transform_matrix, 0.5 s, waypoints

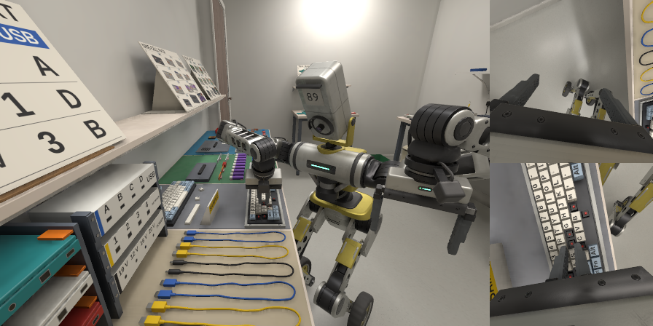R 360 -67 855, -24 -22 -95, -67 74 0, 13. L 400 340 953, 0 0 -100, 20 -98 0, 110. Base. Camera 865 384 1239, -64 -68 -35, -72 69 -4
right matrix: -0.699 -0.673 -0.240 0.360 -0.637 0.739 -0.218 -0.067 0.324 0.001 -0.946 0.855; gripper: 0.013
left matrix: 0.981 0.195 -0.003 0.400 0.195 -0.981 -0.005 0.340 -0.004 0.004 -1.000 0.953; gripper: 0.110
base: 0.000 0.000 0.000

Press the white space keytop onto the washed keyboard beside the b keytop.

right matrix: -0.925 -0.210 -0.318 0.392 -0.199 0.978 -0.067 -0.084 0.325 0.001 -0.946 0.875; gripper: 0.026
left matrix: 0.982 0.188 -0.003 0.400 0.188 -0.982 -0.004 0.340 -0.004 0.003 -1.000 0.953
base: 0.000 0.000 0.001
